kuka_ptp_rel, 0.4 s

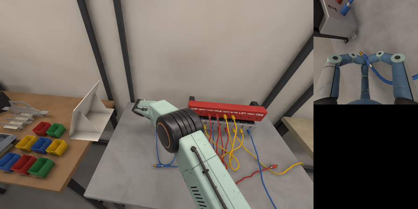R joints -35 59 61 -46 68 -60, 602 236 920, 31 -55 -77, -36 69 -63, 12, tips 0 -12 130, 14 7 132, -14 5 132. Torso joints 305. Base. Camera 54 222 1565, 75 11 -66, 14 -99 0

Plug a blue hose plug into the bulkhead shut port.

PTP_REL {A1 -2.04, A2 -13.86, A3 13.07, A4 -4.05, A5 -1.21, A6 -10.95}
GRIP(0.1)
SET_thumb({thumb_x 0.0, thumb_y -0.8, thumb_z 0.4})
SET_index({index_x -1.0, index_y -0.5, index_z -1.5})
SET_middle({middle_x 1.0, middle_y -0.5, middle_z -1.0})
